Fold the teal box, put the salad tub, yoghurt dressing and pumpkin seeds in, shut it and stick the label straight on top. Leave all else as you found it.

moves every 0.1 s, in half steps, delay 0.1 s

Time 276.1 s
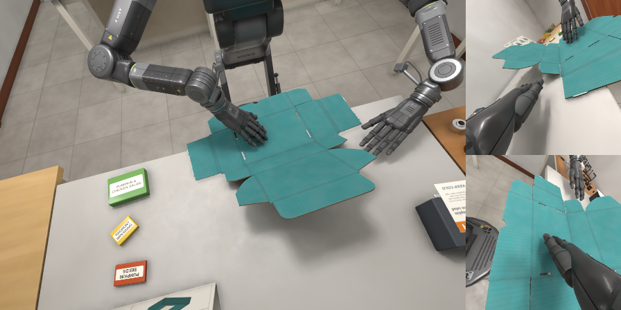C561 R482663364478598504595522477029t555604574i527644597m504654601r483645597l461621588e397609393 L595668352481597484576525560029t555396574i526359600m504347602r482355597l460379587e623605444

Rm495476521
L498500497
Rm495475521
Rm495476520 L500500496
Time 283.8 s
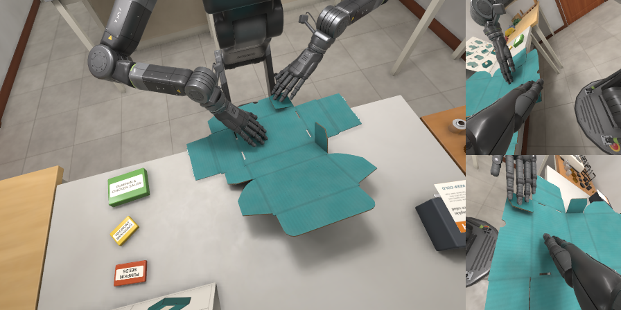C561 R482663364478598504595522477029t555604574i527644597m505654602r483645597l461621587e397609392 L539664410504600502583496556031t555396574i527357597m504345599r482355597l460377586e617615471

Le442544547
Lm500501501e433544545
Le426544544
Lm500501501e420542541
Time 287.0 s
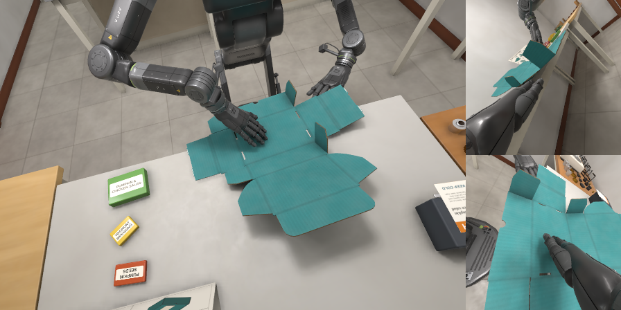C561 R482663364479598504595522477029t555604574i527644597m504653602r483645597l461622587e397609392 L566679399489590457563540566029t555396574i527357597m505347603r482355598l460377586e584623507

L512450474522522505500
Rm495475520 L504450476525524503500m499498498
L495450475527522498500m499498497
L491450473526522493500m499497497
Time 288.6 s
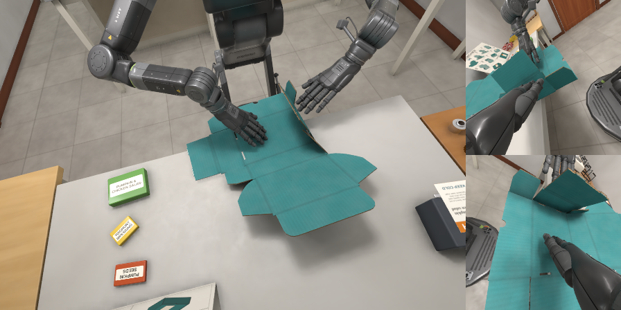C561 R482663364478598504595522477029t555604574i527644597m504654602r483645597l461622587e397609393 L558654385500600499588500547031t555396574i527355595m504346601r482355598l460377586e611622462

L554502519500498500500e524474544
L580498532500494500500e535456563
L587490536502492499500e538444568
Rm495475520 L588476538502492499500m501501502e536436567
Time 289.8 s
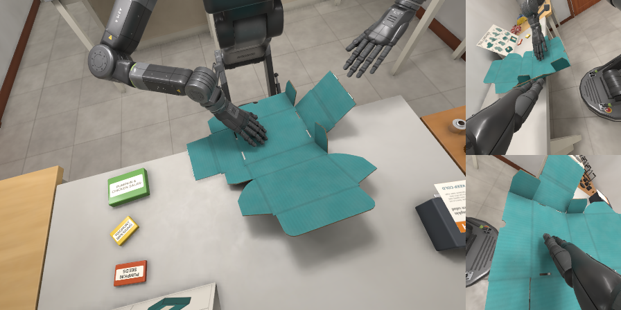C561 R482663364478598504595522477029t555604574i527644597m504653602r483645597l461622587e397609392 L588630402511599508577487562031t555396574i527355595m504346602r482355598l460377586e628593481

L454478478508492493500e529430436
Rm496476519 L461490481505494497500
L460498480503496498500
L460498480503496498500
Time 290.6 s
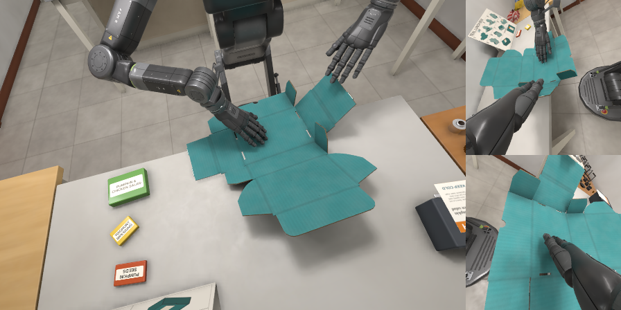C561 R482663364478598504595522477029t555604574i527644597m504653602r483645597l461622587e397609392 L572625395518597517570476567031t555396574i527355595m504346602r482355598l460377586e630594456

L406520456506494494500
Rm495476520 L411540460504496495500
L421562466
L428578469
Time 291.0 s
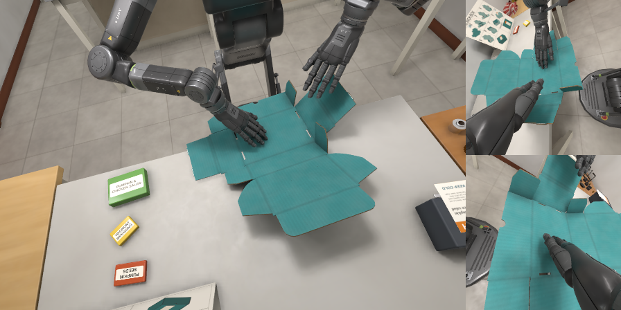C561 R482663363478598504595522477029t555604574i527644597m505653602r483645597l461622587e397609392 L555629388521595522566469568031t555396574i527355595m504346602r482355598l460377586e618609434

L433586470
L436586471
L448580475
L463574485
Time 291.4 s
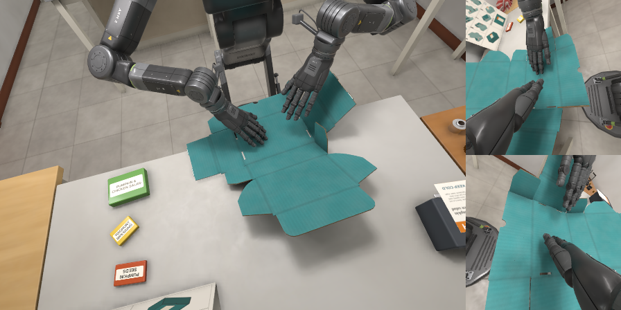C561 R482663364478598504595522477029t555604574i527644597m504654601r483645597l461622587e397609392 L540646382522595522566469568031t555396574i527355595m504346602r482355598l460377586e606619428

Rm495474521 L484564496
L499556503
Rm495474522 L510552505
R488524500 L511548507m500499499
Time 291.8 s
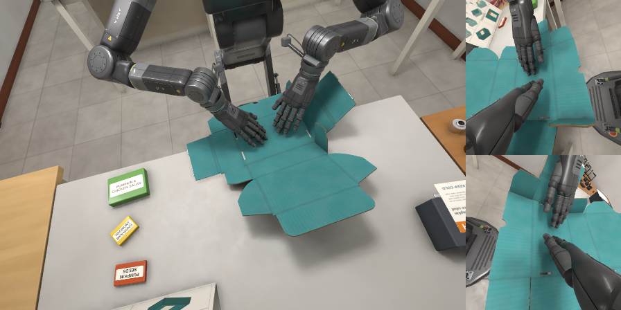C561 R482663364478598504595522477029t555604574i527644597m504654601r483645597l461622587e397609392 L536659381522595522566469568031t555396574i527355595m504346602r482355598l460377586e602624431

R499504498 L509540507m500501501
R508480493m496474521 L505530501
R503460489508502516500m498475519 L503522498i500501501m500506507
R488448488505500509500m499481513 Lm499507509r500502502
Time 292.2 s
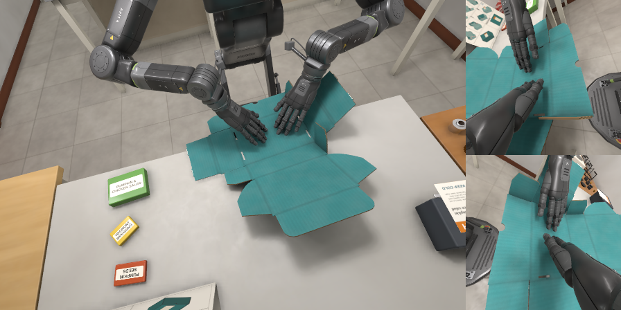C561 R483660364476597505594525476025t555604574i527644597m501645611r483645597l461622587e399610390 L537664382517597516568476570034t555396574i527354595m505340594r482354596l460377586e605624437

R455448483501496495500m500497502
R418456472499490482500m503517488l499502497 Lm498507509r500502502
R396466459496488474500m504521484 Li500502502m498508509
R397476452495488473500m504518485 L504518502516498488500i500501501m498508509
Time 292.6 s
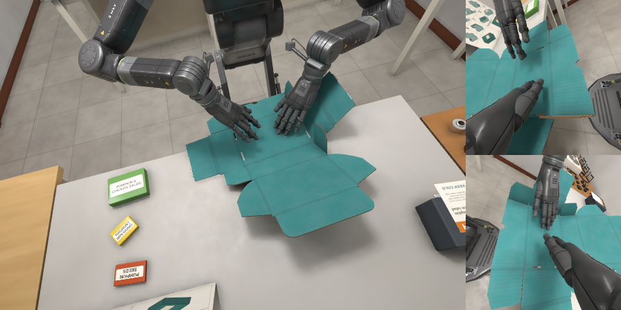C561 R475650360479598505595522480018t555604574i527644597m500632620r483645597l461622587e391602392 L536664381517597515568478570033t555396574i527355596m505341595r483355597l460377586e605624438

R406492440495492475500 Lm499509509r500501502
R415508428496494477500m501507493
R422520421497496476500
R427528418498498478500 Li500501501m499512512r500502502
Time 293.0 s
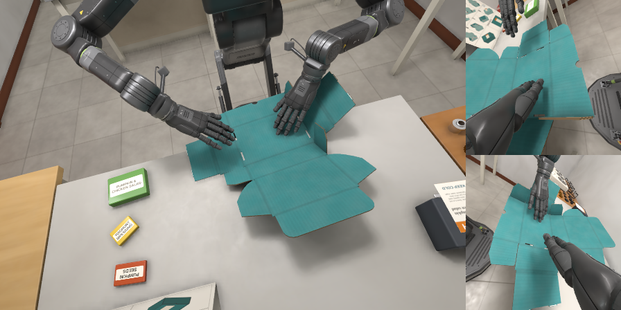C561 R456648348497600500599503486028t555604574i527644597m504651605r483645597l460622587e378592402 L536664381517597515568477570033t555396574i527356596m504341595r482355597l460377586e605624438

R440536415498498480500 Lm499514514r500503503
R456542415496498481500 Lm499512514r499503502
R478552413497498483500 L508520505m499512514r499501501
R499560412497498488500 Lm499512514
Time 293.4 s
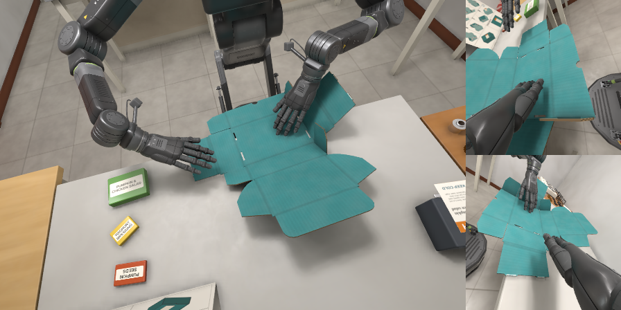C561 R443654331513599499598487487029t555604574i527644597m504654602r483645597l460622587e382598400 L536664381517597515568477570032t555396574i527357597m505343595r482356598l460377586e605624437

R513564413498500489500 Lm499513515r500501501
R517562420497500490500 Li500501501m499514516r500501501
R516548441499500494500 Lm499517518
R509524472
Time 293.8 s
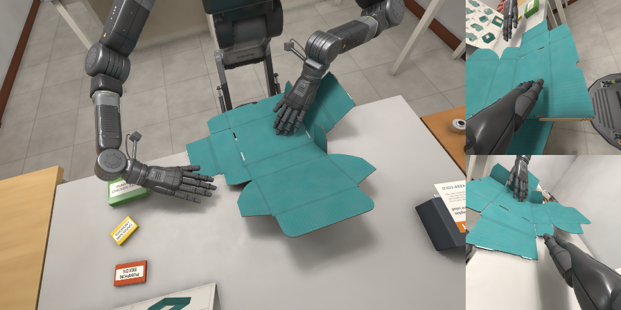C561 R444667314523597497596477488029t555604574i527644597m504654602r483645597l460622587e400607387 L536664381517597515568477570032t555396574i527357597m504342596r482356598l460377586e605624438

Lm499517518
Lm499517518
Lm499518519
Lr500499500
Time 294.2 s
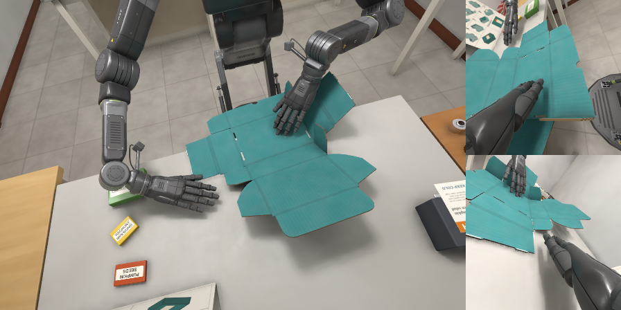C561 R445670311524597497596476488029t555604574i527644597m504654602r483645597l460622587e405608384 L536664381517597515568478570031t555396574i527357597m504343597r482356598l460377586e605624438

hold
R502502496 Li500499500m499517518
Lm499518518r500499499
Lm499519519r500498498
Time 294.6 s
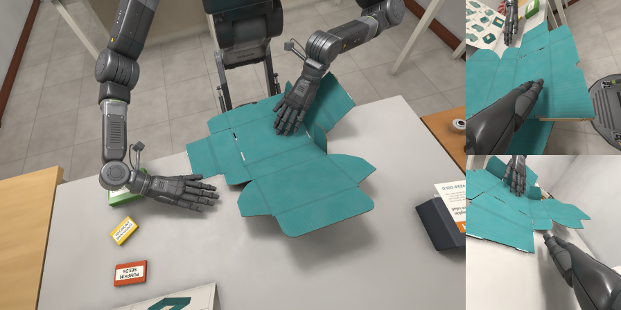C561 R445670311524597497596476488029t555604574i527644597m504654602r483645597l460622587e405608384 L536663381516598515568478570031t555396574i527357597m504343597r482355598l460377586e605624438

R501500497 Li500499499m499520520
Li500499498m499521520
R506502499 Lm500522521
R525510499500500496500 Lm500523521
R543518502499500494500 Li500499498m500523522
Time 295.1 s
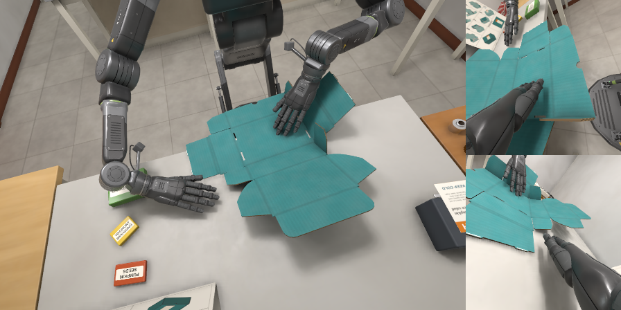C561 R446670310524597497596476488029t555604574i527644597m504654602r483645597l460622587e405608383 L536663381516598515568478570031t555396574i527357598m504344598r482354597l460377586e605624438

R554518505500500496500 Li500499498m500524522
R555512509e506510506 Lm499525522
R546500514 Lm499524521
R531486521 Lm499524521
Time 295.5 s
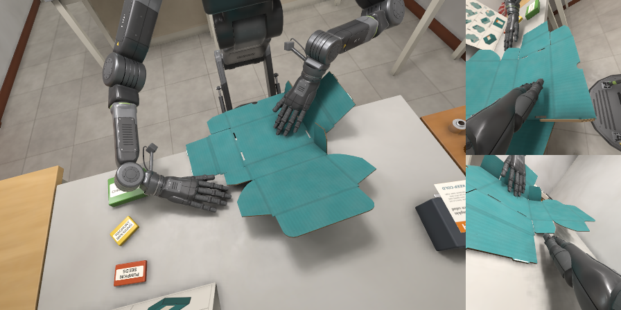C561 R456674312527596497596473489029t555604574i527644597m504654602r483645597l460622587e408611384 L536663381516598514568479570030t555396574i526358599m505344599r482354597l460377586e605624438

R519472528499500498500i500499500 Li500500499m499525521
R510464536 Lm499525522
R506462541i500501498 Li500498498m499526522
R508468544i500501499
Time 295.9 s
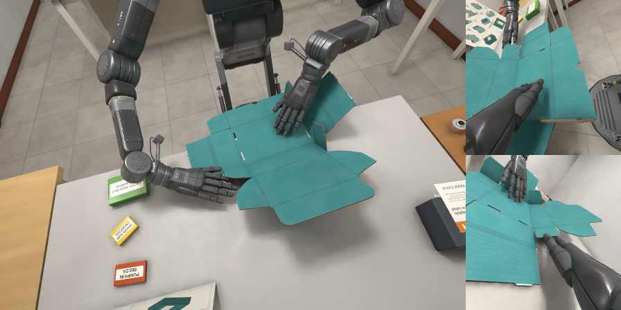C561 R460669317527596496595473488028t555604574i526642598m504654602r483645597l460622587e402611389 L535663380516598514568479570029t555396574i526360601m504346601r482354597l460377586e605624438

R511474549501500502500 Li501497496
R515478549503500505500i501500500 Li501497496m500526521
R523478549502498508500i502501499
R529480548503498512500 Lm500527522
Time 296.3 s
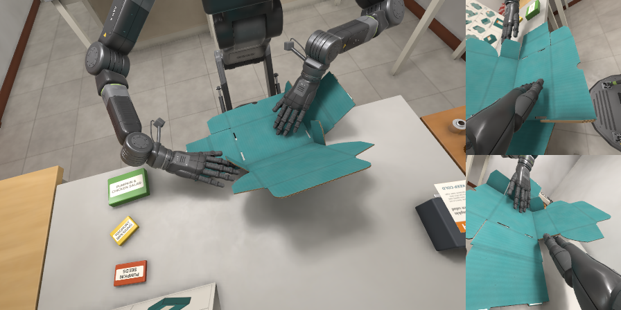C561 R461663327526597497596474488028t555604574i525642598m504654602r483645597l460622587e393608396 L535663381516598514568479570029t555396574i527358599m504346601r482354597l460377586e605624438

R536484541501498518500i503501499e484476496
R543484533503500524500i503501498 Li500498498
R548488522503498528500i501500500m502501499
R548494511505498532500i499500500m502501498 Li500498497
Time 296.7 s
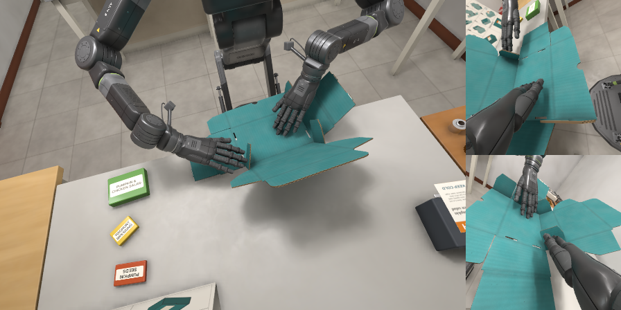C561 R468660336514599498598486488029t555604574i527643597m503653602r483645597l460622587e389604395 L535663380516598514568479570030t555396574i527357598m504346601r482354597l460377586e605624438

R547502497505500536500m502500499 Li500498498m500527522
R540506490504500535500 Li500500499
R524506490502500522500 Li500501501
Lm500528522
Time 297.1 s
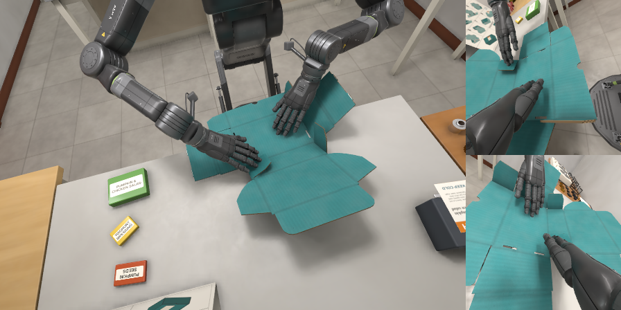C561 R476660337490599501599510488029t555604574i527643597m505654601r483645597l460622587e398604386 L535663380516598514568479570031t555396574i527355595m504346601r482354597l460377586e605624438

R502500499m500499501
Rm499499502
R502500499m499500501
Rm499499502 Lm500528522
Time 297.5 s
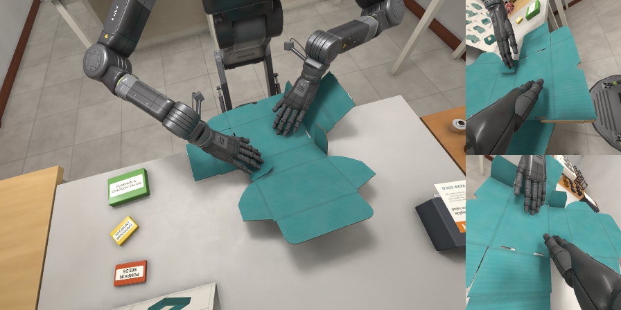C561 R477660337486599501598514488029t555604574i527643597m505654601r483645597l460622587e400604384 L535663380516598514568479570030t555396574i527356597m504346601r482354597l460377586e605624438

Rm499499501
R498494501m499500500
R485468507m499500500
R469444511m499499501
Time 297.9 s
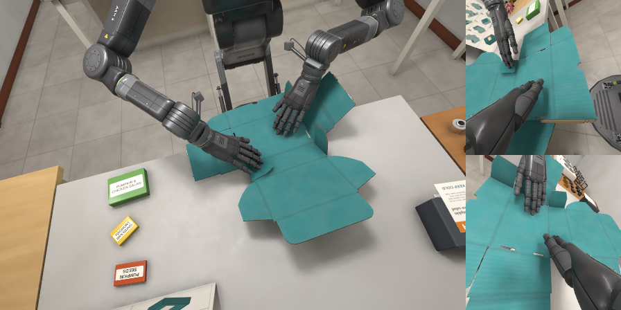C561 R477660337487599501598514488029t555604574i527643597m504654602r483645597l460622587e400604385 L535663380516598514568479570030t555396574i527356597m505346601r482354597l460377586e605624438

R447446513500496496500m500499501
R426464516500494493500
R405488520501490490500
R398504524500488488500
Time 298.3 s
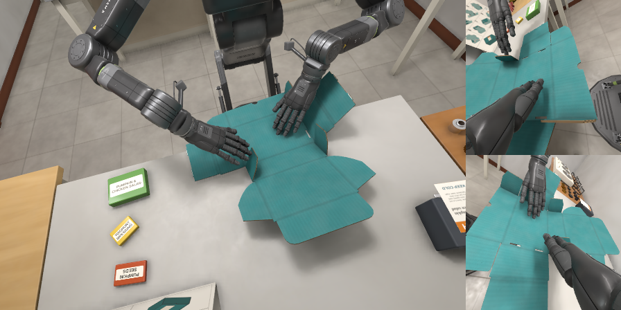C561 R466650340489599501599511490029t555604574i527643597m504653603r483645597l460622587e390598390 L535663380516598514568479570030t555396574i527356597m505346601r482354597l460377586e605624438

R401516536500490488500
R411522553500492488500
R423526570501494490500
R430530577500494493500
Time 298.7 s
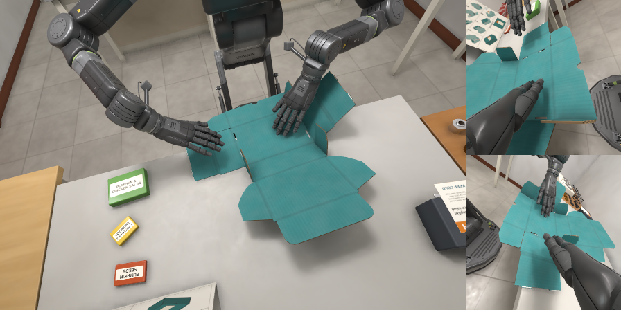C561 R446652348498600500600502498029t555604574i527643597m504653603r483645597l460622587e376590404 L535663380516598514568479570030t555396574i527356597m504346601r482354597l460377586e605624438

R433532582501494495500
R434534581501494495500
R445542572501494495500
R462556558
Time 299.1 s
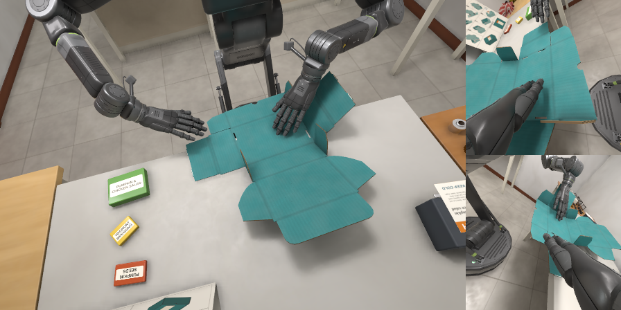C561 R431659365503600500600497502029t555604574i527643597m504653603r483645597l460622587e368577417 L535663380516598514568479570030t555396574i527356597m504346601r482354597l460377586e605624438

R494570536502498499500
R523572519 Lm500527522
R542550512
R547516512
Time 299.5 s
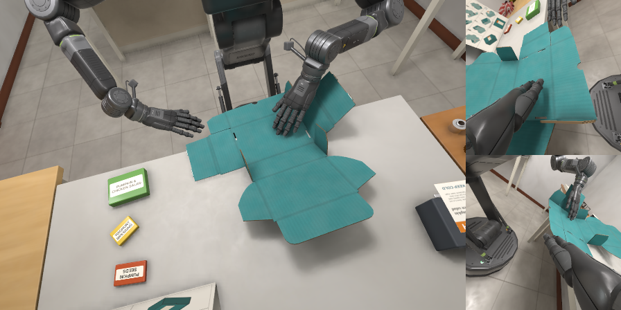C561 R428672374505600500600495503029t555604574i527643597m504653603r483645597l460622587e367579419 L535663380516598514568479570030t555396574i527356597m504346601r482354597l460377586e605624437

R541476510
R533450508
R535434507m500501498
R541436510499500503500
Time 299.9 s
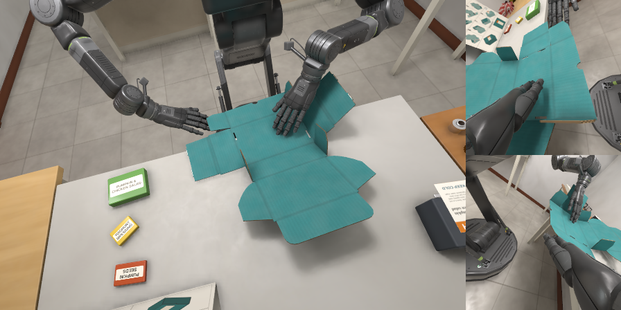C561 R436670376505600500600495503028t555604574i527643597m504652604r483645597l460622587e368579418 L535663380516598514568479570030t555396574i527356597m504346601r482354597l460377586e605624438

R550446514499500505500m501502497
R561458517500500507500 Lm500528522
R570480519501498506500e513528478
R571502521502498508500m501503498e518548475
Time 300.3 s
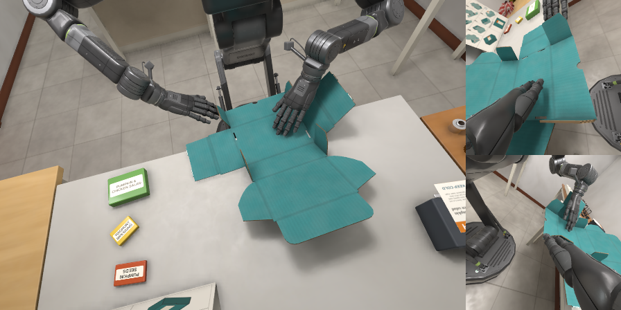C561 R445659379501600499600499503028t555604574i526643597m504652603r483645597l460622587e367577418 L535663380516598514568479570030t555396574i527356597m504346601r482354597l460377586e605624438

R565524519501500509500 Lm500528522
R554538516500502507500
R533528508m501501498
Rm501500500
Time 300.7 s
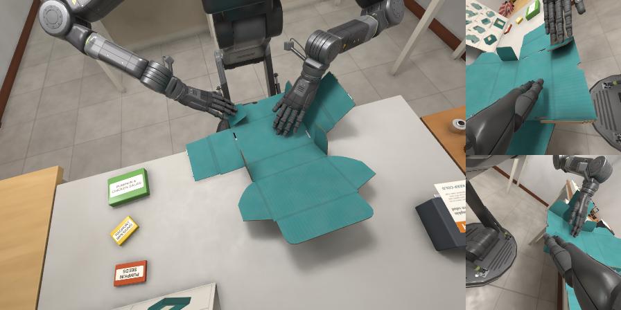C561 R458663383496600500600504503029t555604574i526643597m504655601r483645597l460622587e372588413 L535663380516598514568479570030t555396574i527356597m504346601r482354597l460377586e605624438

Rm501500499
hold
Rm500500499
Rm500501498
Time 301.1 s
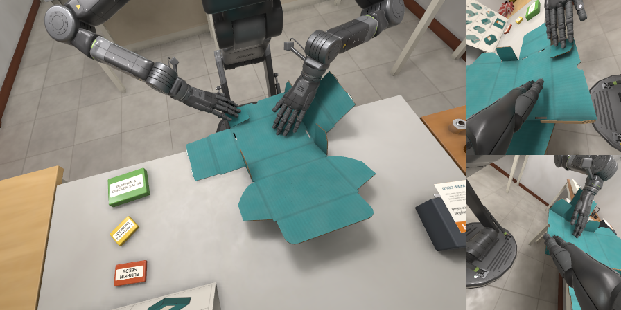C561 R459664384496600500600504503029t555604574i526643597m505653602r483645597l460622586e373590413 L535663380516598514568479570030t555396574i527356597m504346601r482354597l460377586e605624438

R501498497m500502497 Lm501527522
R498474492
R495446487m500502496
R481438481501502497500m500502495l500501499
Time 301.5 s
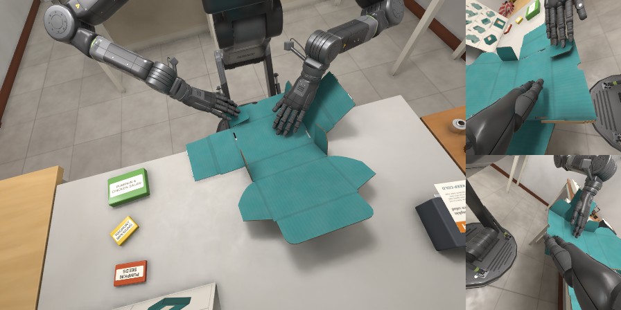C561 R459662384496600500600504503028t555604574i526643597m505652604r483645597l460622586e372589413 L535663380516598514568479570030t555396574i527356597m504346601r482354597l460377586e605624438

R466450478499506491500m500503494l500502498
R443472476500510484500m500503496
R430492477501512478500m499500501l500502498 Lm500528522
R426510477499516475500
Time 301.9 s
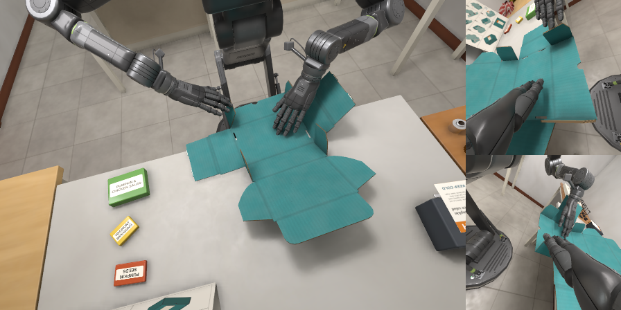C561 R452652380502600499600498500030t555604574i526643597m505655599r483645597l460623585e368576416 L535663380516598514568479570030t555396574i527356597m505346601r482354597l460377586e605624438

R438528486495516475500
R451538492492514479500m500499501
R475530497495510487500l500499501 Lm500527522
R493520500496506493500
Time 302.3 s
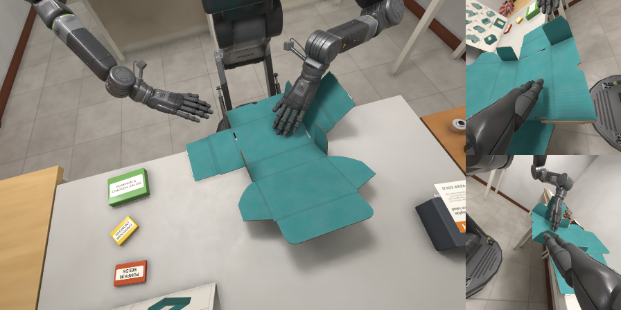C561 R439657377519598495598481489029t555604574i526643597m504654602r483645597l460624584e365566421 L535663380516598514568479570030t555396574i527356597m504346601r482354597l460377586e605624438

R502514503
R502514503497502499500
R503512501496502498500
R503514501498502497500
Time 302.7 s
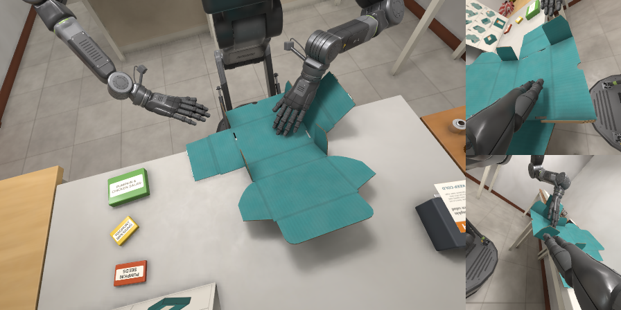C561 R438661377522597492597477487029t555604574i526643597m504653602r483645597l460623585e365566421 L535663380516598514568479570030t555396574i527356597m504346601r482354597l460377586e605624438

R504514502498502497500
R502514503
R501514502497502499500
R501514502496502498500 Lm500528522
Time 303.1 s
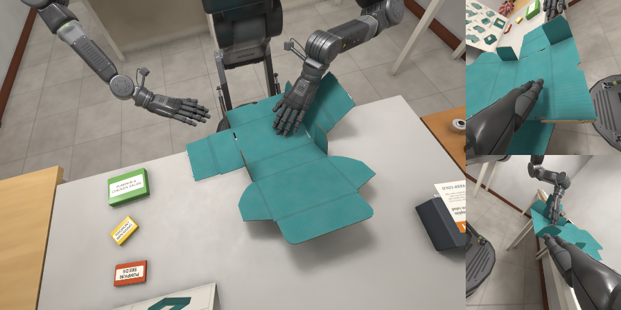C561 R438664378524597490596475486029t555604574i526643597m504653602r483645597l460623585e365568421 L535663380516598514568479570030t555396574i527356597m504346601r482354597l460377586e605624438

R505514501498502497500
R508514502498502497500
R505514501e498520515
R498524501495504496500e499536529 Lm500528522
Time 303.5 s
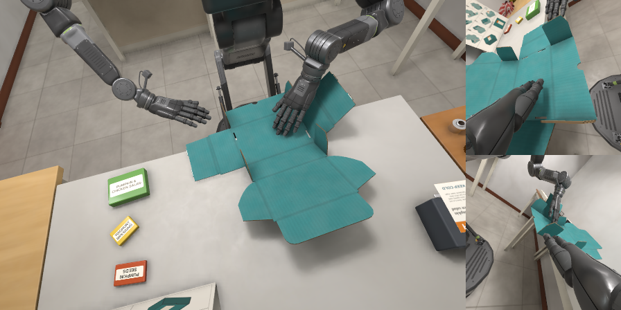C561 R438667379526596488595472485029t555604574i526643597m504653602r483645597l460623585e366571421 L535663380516598514568479570030t555396574i527356597m504346601r482354597l460377586e605624438

R498558504489506493500e504584558
R500592500481510488500e518630589
R501606497481510488500e541652599
R510590485482508490500e555634577
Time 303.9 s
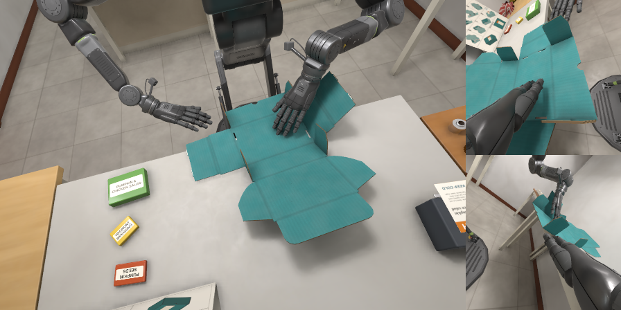C561 R438678379531593480593466484029t555604574i526643597m504654602r483645597l460623585e367586432 L535663380516598514568479570030t555396574i527356597m504346602r482354597l460377586e605624438

R516554469e546590533
R521518453e530552496
R519500442e519530477
R517498450
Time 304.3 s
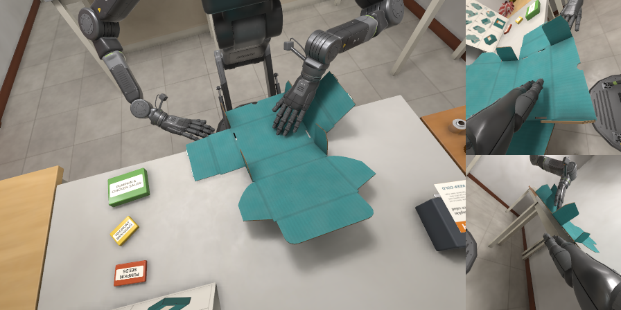C561 R441690373534589471590460484029t555604574i526643597m504654602r483645597l460623585e376607440 L535663380516598514568479570030t555396574i527356597m504346601r482354597l460377586e605624437

R513498471
R507490491 Lm500527522
R502466499
R500442496
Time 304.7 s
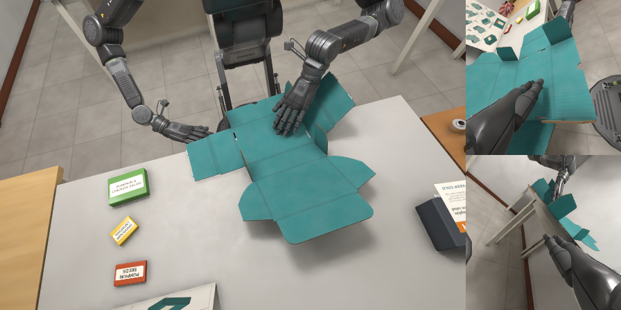C561 R443689367534590471590460484029t555604574i526643597m504654602r483645597l460623585e378610437 L535663380516598514568479570030t555396574i527356597m504346601r482354597l460377586e605624437

R497436483502498499500
R500442469506494499500
R506448448513488502500
R513450441517482506500 Lm501528523
